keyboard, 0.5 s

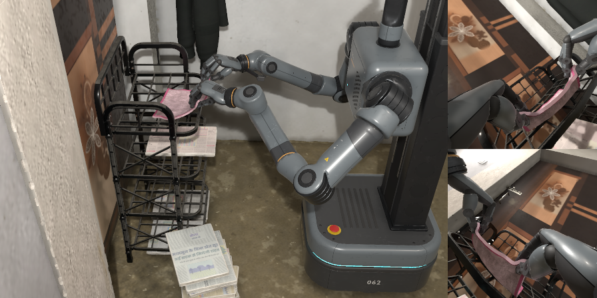R -72 881 1613, -77 57 -29, -53 -82 -22, 0, tips 15 38 124, 24 52 125, 6 50 126, -13 48 121. L -97 878 1455, -61 74 29, 66 67 -34, 0, tips 16 -37 124, 24 -52 125, 6 -51 126, -13 -47 121. Camera 1544, -1 59 80, 100 1 0

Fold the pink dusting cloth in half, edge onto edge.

R> a41 r72 w13 i7 q2 l17 L> a31 r70 w10 k5 e1 l10
